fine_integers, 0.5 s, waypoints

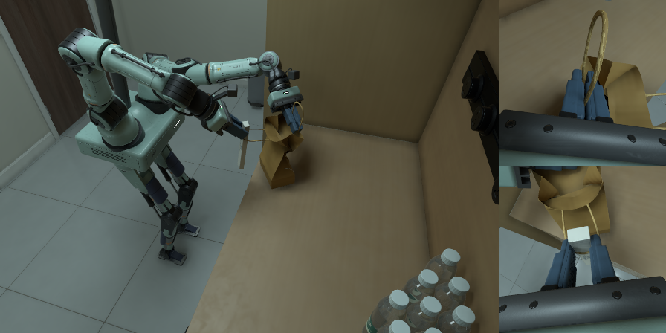R 479 -248 226, 52 44 -73, 55 -83 -11, 22. L 623 -145 193, 55 -63 -54, -77 -64 -4, 6. Camera 725 -972 801, -21 70 -68, 96 29 0
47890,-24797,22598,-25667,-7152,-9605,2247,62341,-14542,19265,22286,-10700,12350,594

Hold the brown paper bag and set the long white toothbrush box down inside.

46991,-25460,21638,-25687,-7164,-9579,1704,62934,-14160,18748,22291,-10713,12386,27
